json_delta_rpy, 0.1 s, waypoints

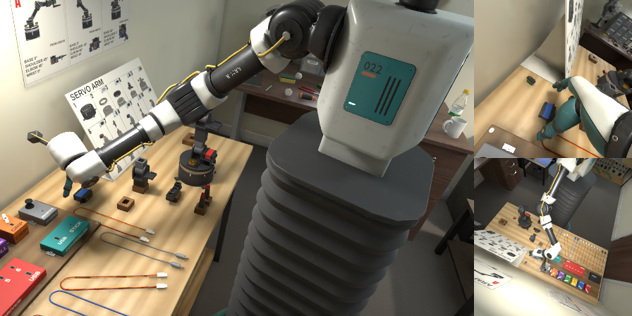R 165 -667 61, 6 -20 -98, -96 -29 0, 96, tips 15 -12 123, 23 105 124, 6 106 125, -10 40 66, -21 40 59. Base. Camera 690 46 758, -76 -34 -55, -50 85 17

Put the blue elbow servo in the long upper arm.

{"arm": {"position": {"x": -0.7, "y": -0.5, "z": -3.0}, "rotation": {"roll": 0.2, "pitch": 0.2, "yaw": 0.4}, "thumb": {"thumb_x": 0.0, "thumb_y": 6.0, "thumb_z": 1.0}, "index": {"index_x": 0.0, "index_y": -5.0, "index_z": 1.0}, "middle": {"middle_x": 0.0, "middle_y": -5.0, "middle_z": 0.0}, "ring": {"ring_x": 0.0, "ring_y": 0.1, "ring_z": -0.6}, "little": {"little_x": 0.5, "little_y": 0.1, "little_z": -0.5}}, "base": {"forward": 0.3, "left": 0.1, "turn_left": 0.0}}
